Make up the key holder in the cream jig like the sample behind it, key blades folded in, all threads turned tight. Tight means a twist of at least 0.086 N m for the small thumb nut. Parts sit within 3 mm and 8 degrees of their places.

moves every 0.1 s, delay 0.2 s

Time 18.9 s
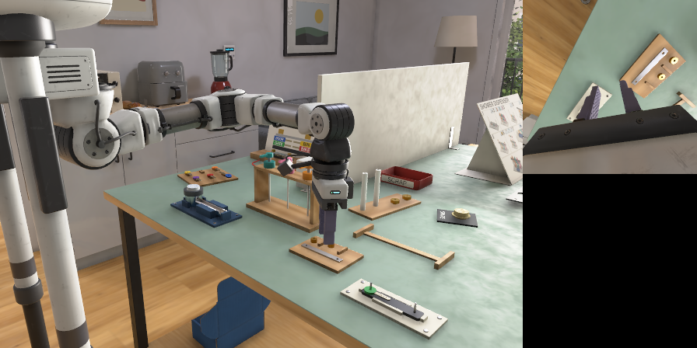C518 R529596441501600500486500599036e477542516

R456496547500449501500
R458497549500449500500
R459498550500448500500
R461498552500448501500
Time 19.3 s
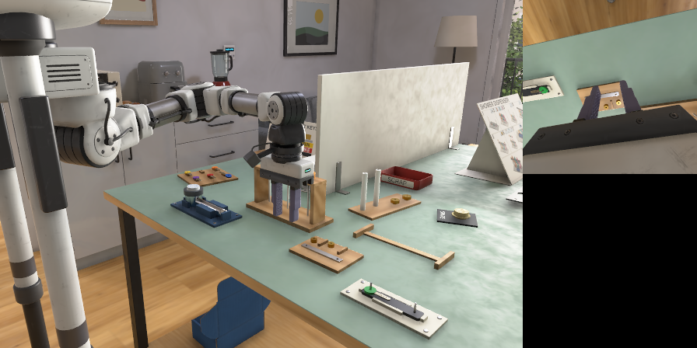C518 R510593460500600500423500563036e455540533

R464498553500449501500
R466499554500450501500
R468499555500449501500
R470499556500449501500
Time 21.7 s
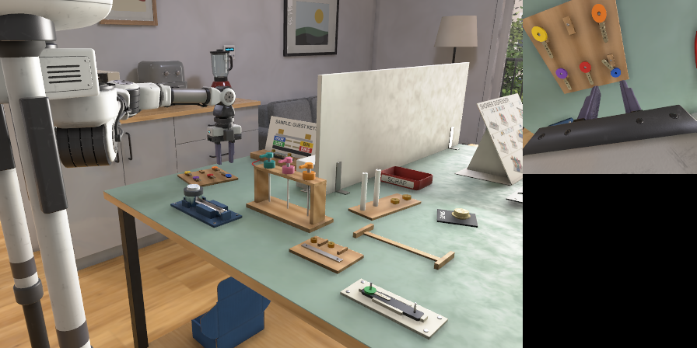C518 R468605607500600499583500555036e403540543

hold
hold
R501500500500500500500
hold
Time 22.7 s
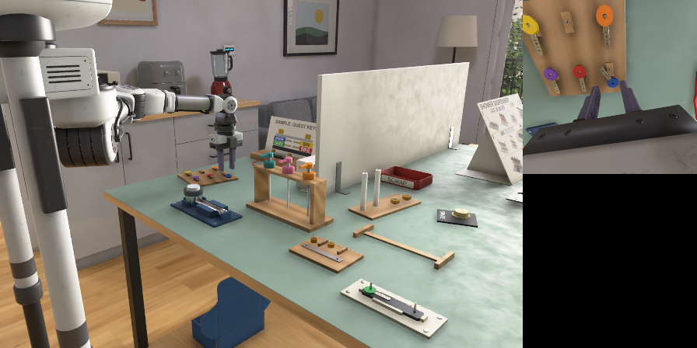C518 R469611608495600504574501567036e406542544

R499508502
R498508502
R498509501500500500500
R499509501
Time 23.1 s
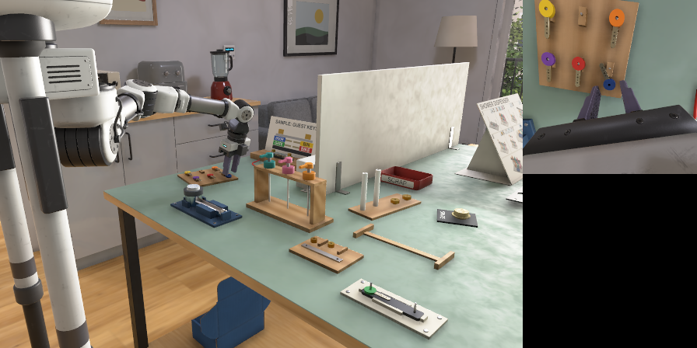C518 R471614608479596516560500580036e413540544

hold
R500502500
hold
hold
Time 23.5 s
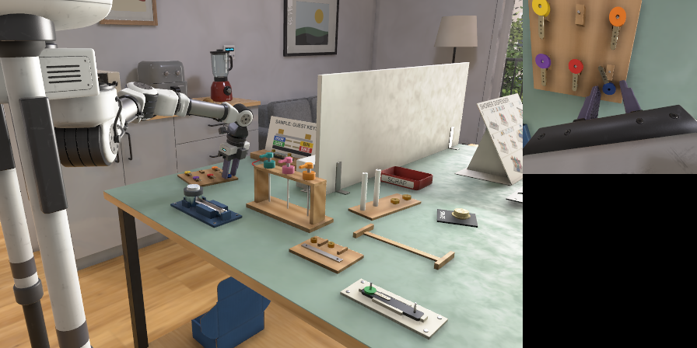C518 R470617609479596516560500580036e413542544

hold
R500502500
hold
hold
R500501500
R500500500500500500464
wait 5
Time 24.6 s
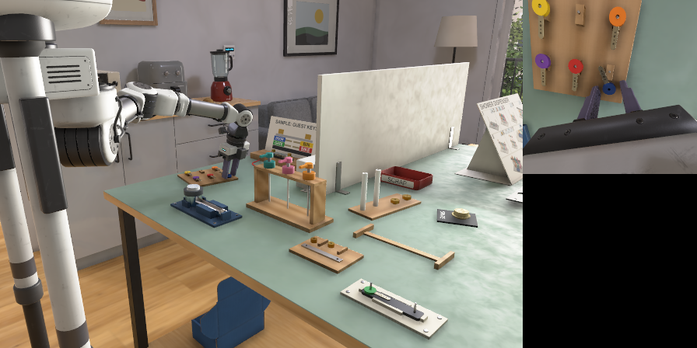C518 R470617609479596516560500580032e413542544

hold
hold
R500491500
R500481498500501500500
R499468491498507501500
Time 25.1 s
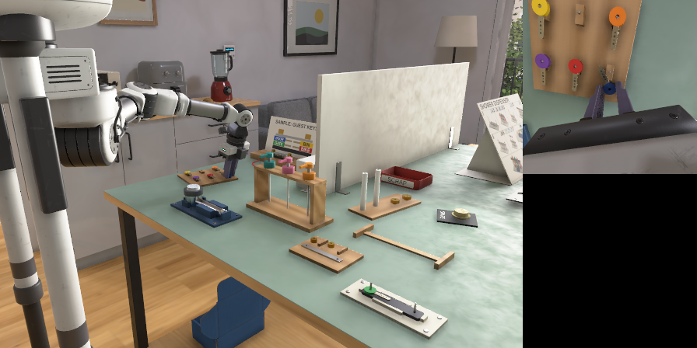C518 R470617609479596516560500580022e413542544

R497460481496514501500
R497460464494521501500e471474494
R496466448492527502500
R497475438492530503500
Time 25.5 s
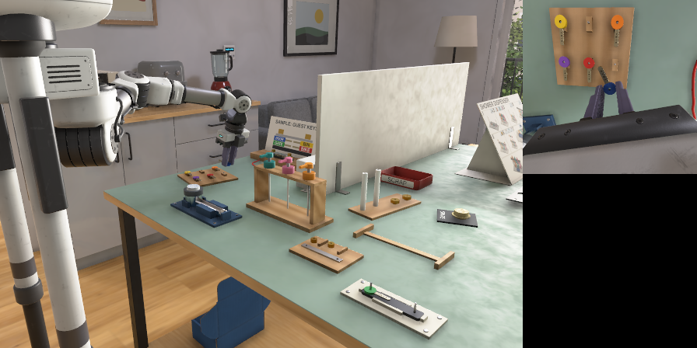C518 R469603603480597516571503571022e409534543

R499483434492530502500
R501489432492530502500
R503492432492530502500
R506495431492530502500
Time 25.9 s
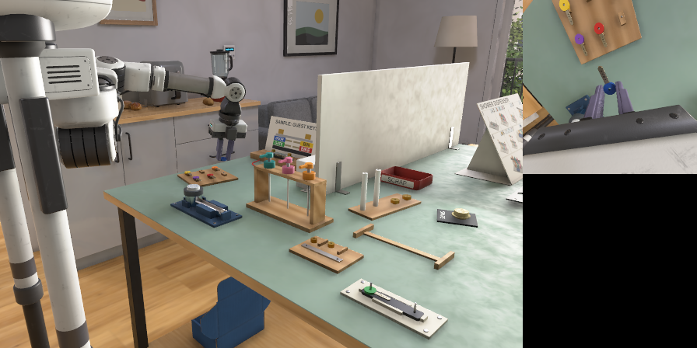C518 R468593577483597514593511534022e395524539

R509497431492530502500
R511499432493530502500e502501501
R513500432493530501500
R517501433493531501500
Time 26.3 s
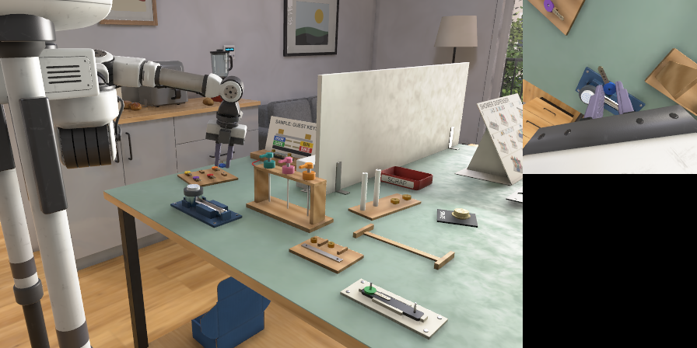C518 R471591548485598512598516489022e389520536

R520501434494531501500
R523501434494531501500
R525501435494530500500
R527502436494530500500
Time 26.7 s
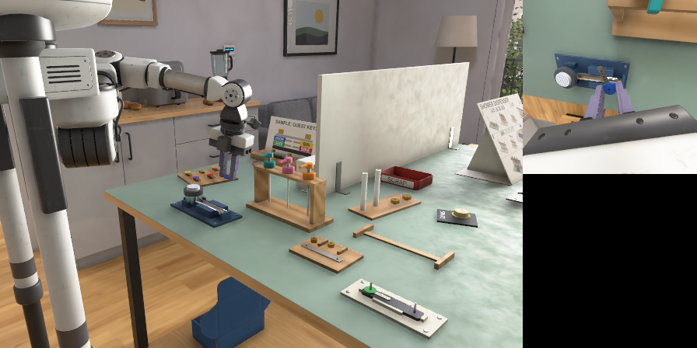C518 R477592520488599510583516446022e396520538

R530502438495531500500
R533501440495531500500e563510499
R535501441495530500500e565511494
R537502443495530500500e566511488
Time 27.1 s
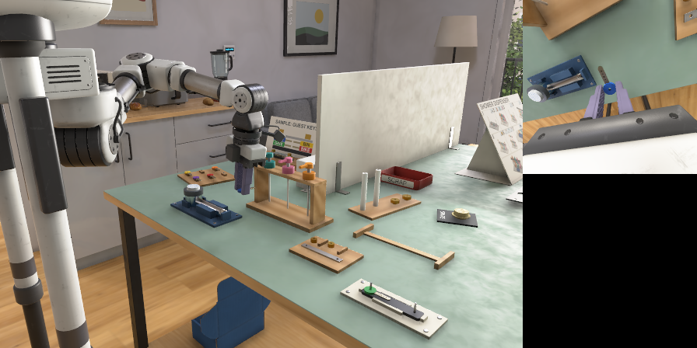C518 R489592493491599508551511414022e417522540

R539502444496530500500e566510482
R542502446496530499500
R544503447496531499500
R546505449496531498500
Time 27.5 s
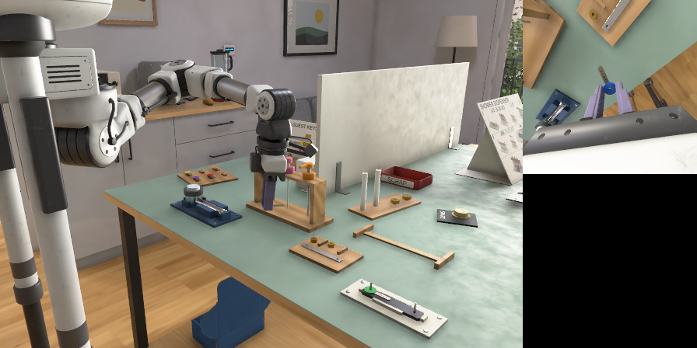C518 R504593468493600505508506401022e445526535

R548506451497530498500
R549508454497530498500
R551509455497531498500
R552513458497531498500
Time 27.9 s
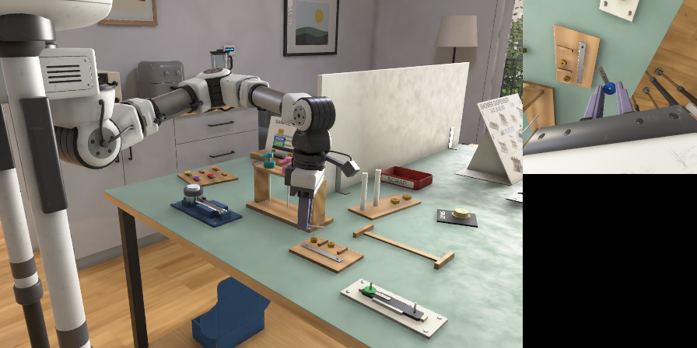C518 R524595446496600503464501407022e470531520

R551517461498530498500
R543523469498526498500
R532527478498521498500
R518525489499514498500
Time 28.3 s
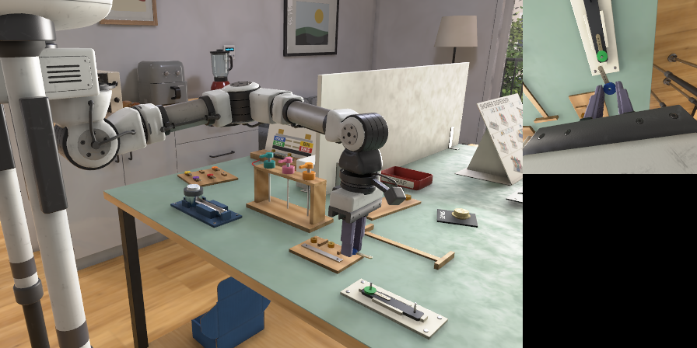C518 R544601428498600501427499432022e488538501

R508518497
R502509502500502499500
hold
hold
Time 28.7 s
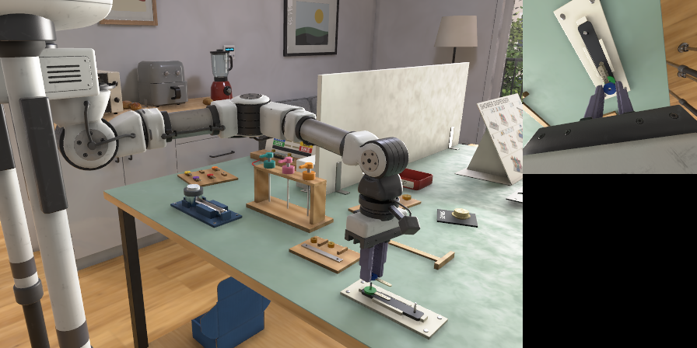C518 R551610423500600500416500445022e493544493

hold
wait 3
R501502500500499500500
R501504499
R501506499
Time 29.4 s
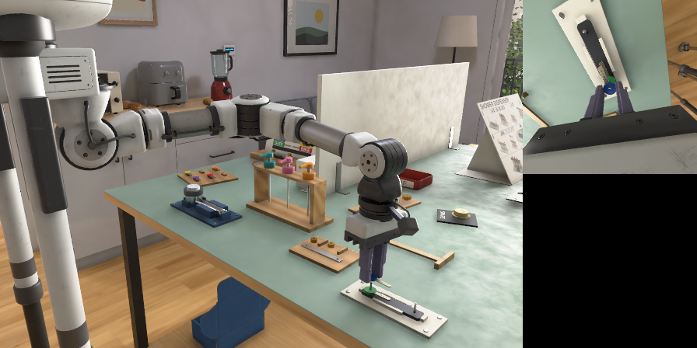C518 R551610423500600500416500446022e493544493

R500506500
R500505500
R500505500
R500505500
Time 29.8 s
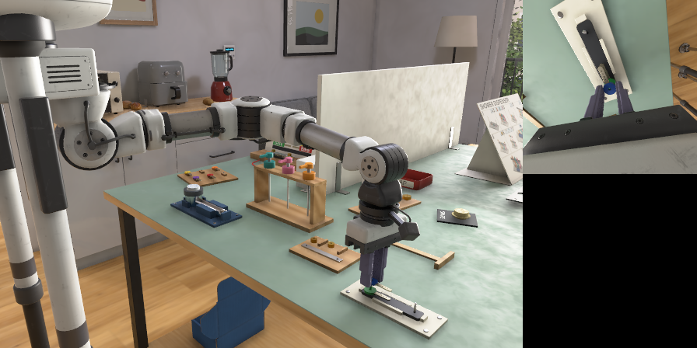C518 R551612423500600500417500445022e493545493

R500505500
hold
hold
hold
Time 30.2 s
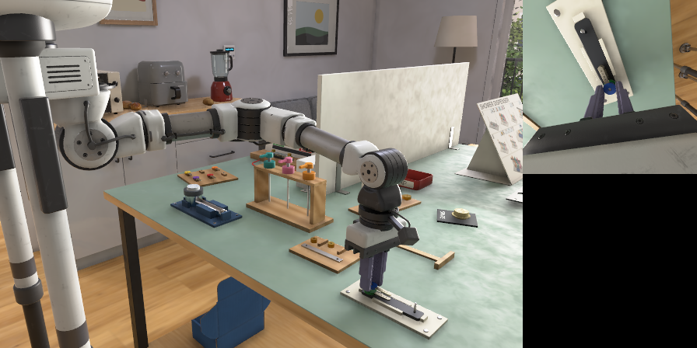C518 R551614423500600500417500445022e493546493

R500502500
R500504500
R500504500
R500502500500500500514
hold
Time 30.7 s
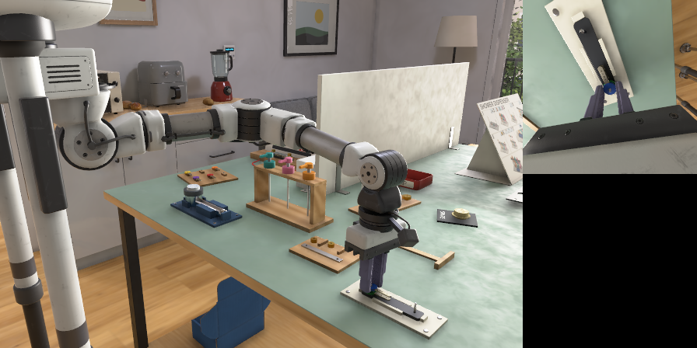C518 R551615423500600500417500445022e493547493

hold
hold
hold
hold
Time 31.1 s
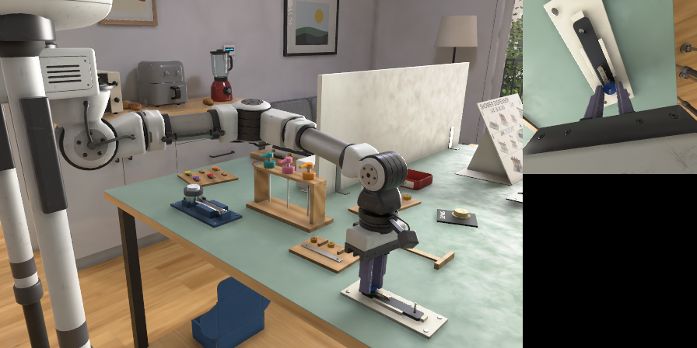C518 R551616423500600500417500445028e493547493

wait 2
R500492500
R498482501500499500500
R491470508500493500500
R482464517500487500500
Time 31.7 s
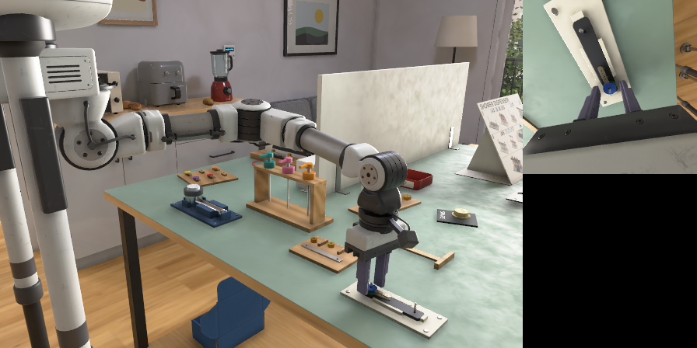C518 R551615423500600500416500445036e493547493

R469466529500480500500
R459473538500475500500e468484544
R454480544500472500500e460489549
R453486547500472501500e455488547
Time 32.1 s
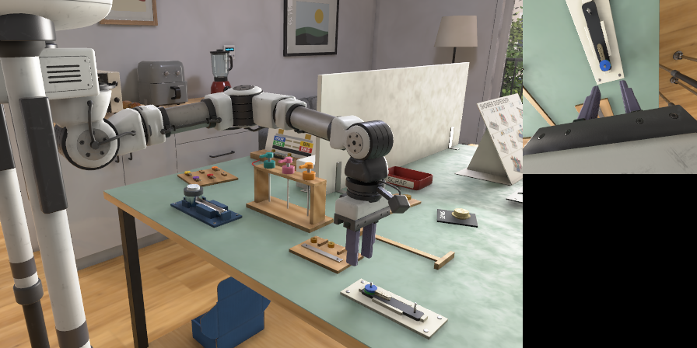C518 R544601430500600500427500431036e488538502

R454490549500472501500e450488544
R454493550500472501500
R455494551500472501500
R457496552500473501500
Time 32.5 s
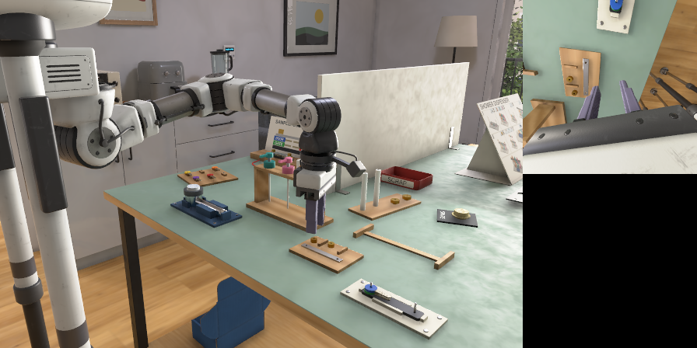C518 R524595450501600500461500408036e469533522

R458497553500473501500
R459498555501472501500
R461498556501472500500e429499517
R463499557500472500500
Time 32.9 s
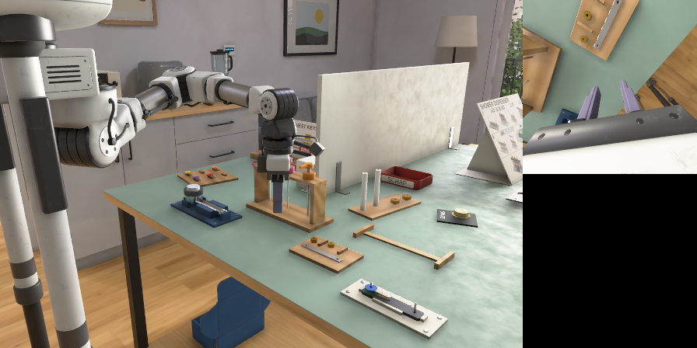C518 R506593472500600499500499400036e442530537

R464499557500472501500
R465499558500473501500
R467499559500473500500
R469499560500473500500
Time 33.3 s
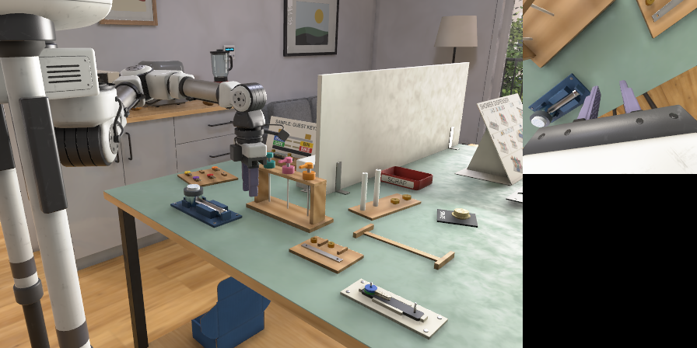C518 R490592496500600500540499408036e412530542

R471499560501473501500
R472499561501473501500
R473500562500472501500e469503490
R475500563500472500500
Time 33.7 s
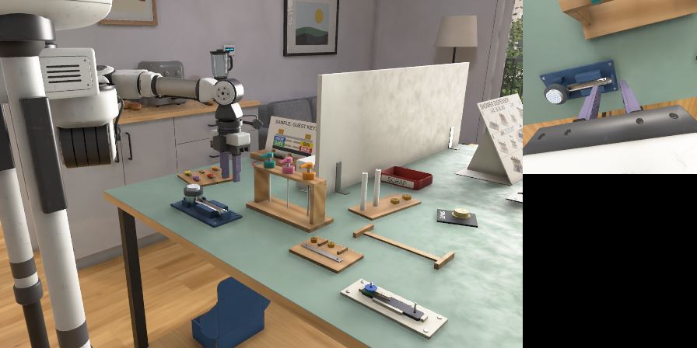C518 R477592522501600499573499431036e388529539

R477501563501473500500
R479501564501473501500
R481503564501473501500
R483505565501473500500
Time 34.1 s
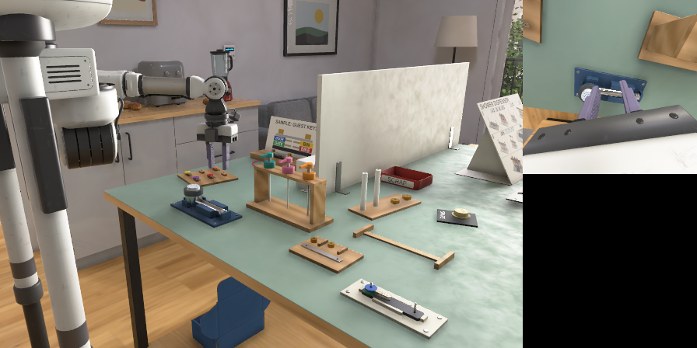C518 R467592549501600499594499466036e377530535

R485507565501473500500
R486509565500473500500
R488513564500473500500
R490519561501473501500
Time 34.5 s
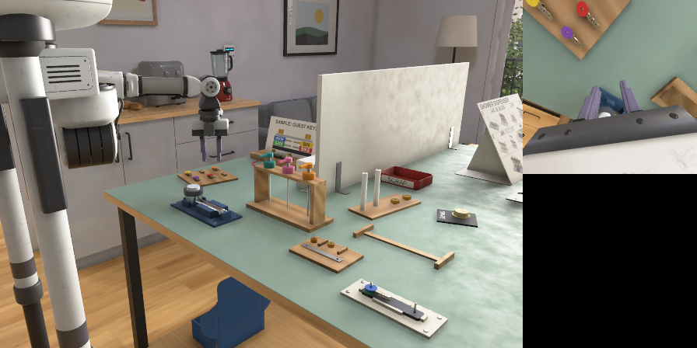C518 R459593577500600500600500506036e378532536

R494526550501476501500
R497529537501481500500
R499525520501488500500
R501518507
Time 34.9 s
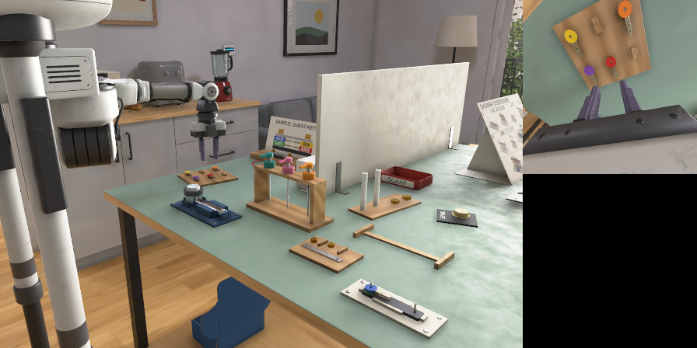C518 R454600602500600499590500543036e388537540

R503510501501499500500
hold
hold
hold
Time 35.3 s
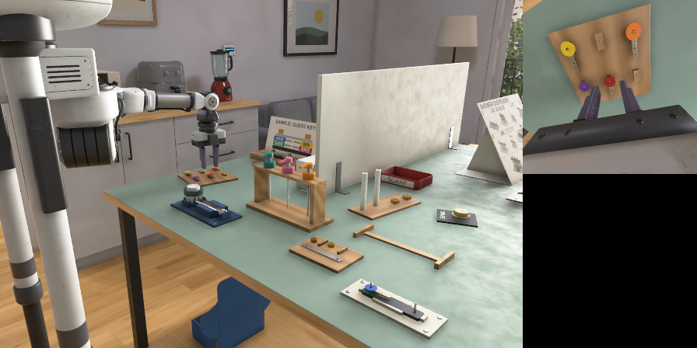C518 R454608607500600500585500553036e391542542

hold
R500504500
R500509499
R500514499
R500515500
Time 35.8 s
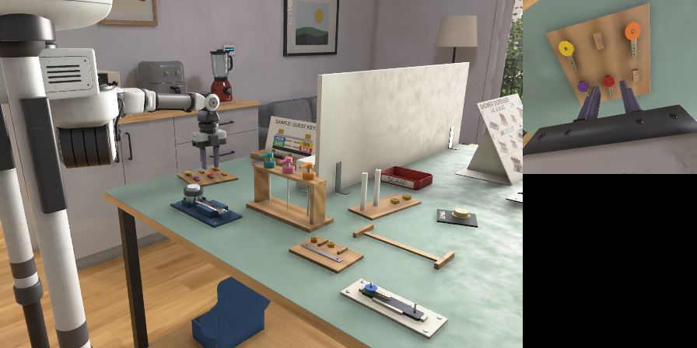C518 R454609607500600500585500553036e392542542

R500512500500499500500
R500508500500499500464
hold
R500501500
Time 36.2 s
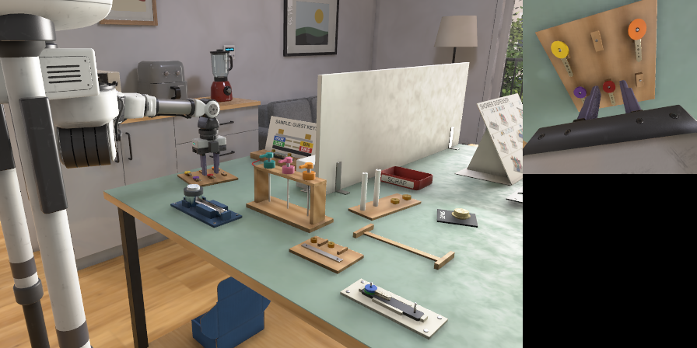C518 R454615607500600500584500554036e392545542

hold
hold
hold
hold
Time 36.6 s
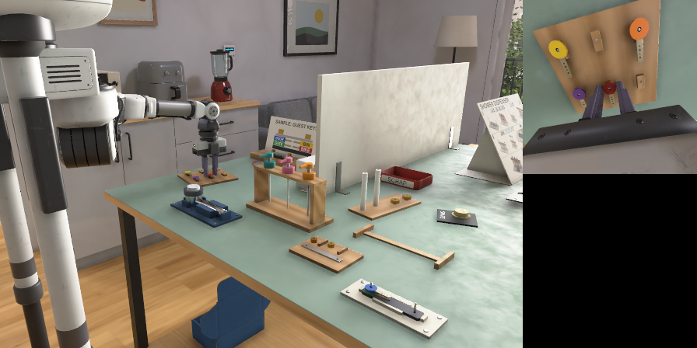C518 R454616607500600500584500554022e392546542

hold
R500492500
R500483498500501500500
R502472490500506500500
R505465478500511500500
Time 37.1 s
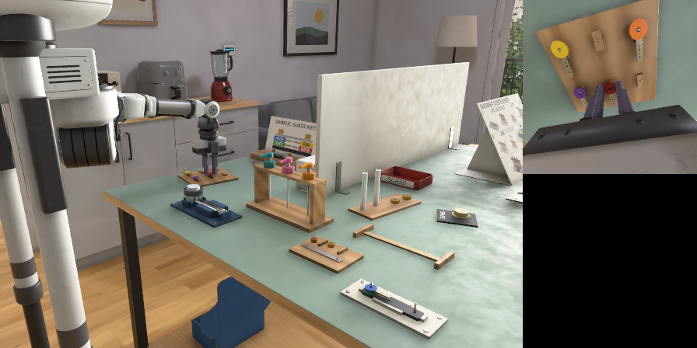C518 R454613607500600500584500554022e391545542

R508466461500516500500e479481492
R512472447500521500500e475486490
R514480440499523500500e478486490
R516486438499523500500e484488492
